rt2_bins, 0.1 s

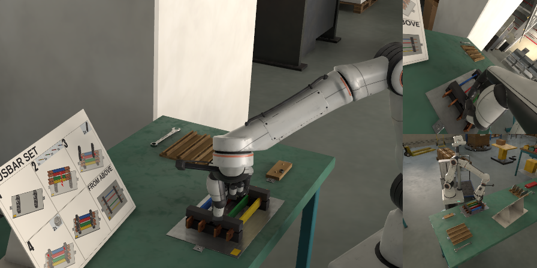R 418 349 921, 6 -3 -100, 68 -73 7, 0, tips 24 52 154, 26 79 157, 9 62 93, -14 58 83, -31 58 75. Base. Camera -545 1387 1772, 64 -65 -41, -70 -72 4

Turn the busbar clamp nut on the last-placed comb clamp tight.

0 128 128 128 128 128 85 255 128 128 128 128 128 128 128 129 127 128 128 127 128 128 128 128 128 128
